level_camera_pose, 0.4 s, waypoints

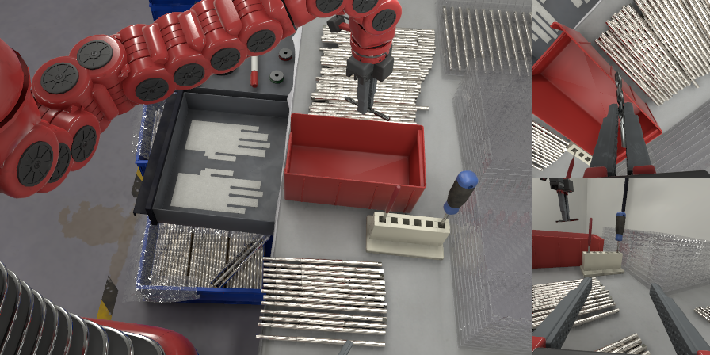R 162 844 178, 57 7 82, 82 -3 -57, 80. L 189 775 649, 10 99 -3, 69 -5 73, 8. Camera 1642, 0 85 53, 100 0 0
R541711294557507582582497443080 L547694412510599497569495573008

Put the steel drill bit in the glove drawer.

R540711294557507582582497443080 L541699423517598491526504597000
